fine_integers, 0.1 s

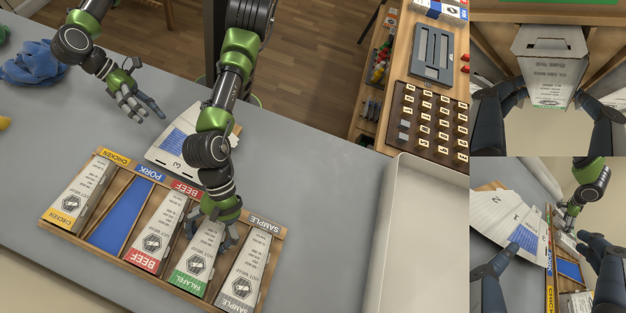R 510 182 110, 11 95 -29, 61 17 78, 90, tips 0 -55 146, 12 53 146, -12 52 147. L 662 491 43, 56 7 -82, -15 99 -2, 64, tips 0 44 145, 12 -37 146, -12 -37 147. Base. Camera 722 564 676, -40 -21 -89, -59 80 7
50982,18242,11046,-8272,-21505,-16591,9020,0,-5455,14550,1152,5302,14641,-1152,5247,14654,66153,49117,4286,-1988,25301,400,6442,0,4423,14506,1152,-3737,14646,-1152,-3721,14672,0,0,0

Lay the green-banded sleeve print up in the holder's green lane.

49900,17817,7957,-7888,-21549,-16470,8974,0,-5461,14494,1151,5302,14622,-1151,5285,14651,66153,49192,4449,-1990,25295,412,7056,0,4823,14506,1152,-4137,14646,-1151,-4121,14672,6,1,1
